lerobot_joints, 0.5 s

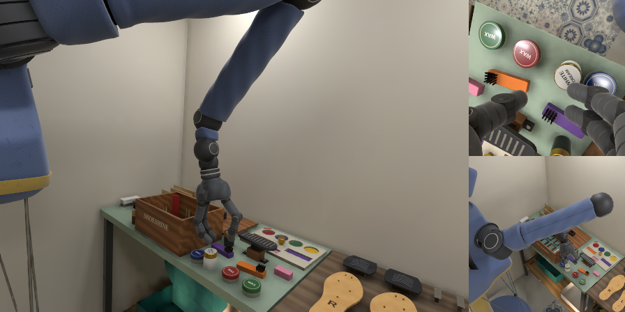R joints -63 143 28 132 -56 -16 67, 533 -360 95, 6 -24 -97, -25 94 -25, 47, tips 0 -35 177, 15 34 178, -15 34 178. Torso joints 776. Base. Camera -38 -796 421, 81 57 -11, 58 -81 7
{"j1.pos": -63.0, "j2.pos": 143.0, "j3.pos": 28.3, "j4.pos": 132.3, "j5.pos": -55.9, "j6.pos": -16.0, "j7.pos": 66.9, "grip.pos": 31, "thumb_x.pos": 0.0, "thumb_y.pos": -35.5, "thumb_z.pos": 176.7, "index_x.pos": 15.2, "index_y.pos": 33.8, "index_z.pos": 178.0, "middle_x.pos": -15.2, "middle_y.pos": 33.8, "middle_z.pos": 178.0, "t1.pos": 775.8, "forward.pos": 0.0, "left.pos": 0.0, "turn_left.pos": 0.0}

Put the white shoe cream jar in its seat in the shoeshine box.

{"j1.pos": -61.8, "j2.pos": 142.2, "j3.pos": 27.8, "j4.pos": 133.8, "j5.pos": -55.4, "j6.pos": -17.2, "j7.pos": 60.9, "grip.pos": 31, "thumb_x.pos": 0.0, "thumb_y.pos": -35.4, "thumb_z.pos": 176.8, "index_x.pos": 15.2, "index_y.pos": 34.2, "index_z.pos": 178.1, "middle_x.pos": -15.2, "middle_y.pos": 34.2, "middle_z.pos": 178.1, "t1.pos": 775.8, "forward.pos": 0.1, "left.pos": 0.0, "turn_left.pos": 0.0}
